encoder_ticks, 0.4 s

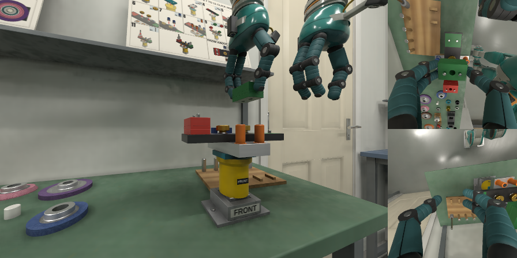R joints 127 108 -72 122 121 -106 -38, 347 -346 234, 1 0 -100, 8 100 1, 40, tips 0 -29 146, 12 28 147, -12 28 147. L joints 150 7 -84 51 125 -95 75, 402 -213 243, 1 0 -100, -100 3 -1, 46, tips 0 32 145, 12 -31 146, -12 -31 147. Torso joints 408. Base. Head -18 0. Camera 185 -28 159, 95 -31 0, -31 -95 0
3495,3279,1234,3437,3424,841,1613,40,0,-29,146,12,28,147,-12,28,147,3758,2127,1088,2624,3470,963,2899,46,0,32,145,12,-31,146,-12,-31,147,408,0,0,2048,1843,2049

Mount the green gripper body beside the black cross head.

3496,3276,1235,3438,3424,840,1617,40,0,-29,146,12,28,147,-12,28,147,3758,2132,1088,2631,3470,965,2901,31,0,13,140,12,-16,143,-12,-16,143,408,0,-28,2048,1844,2049
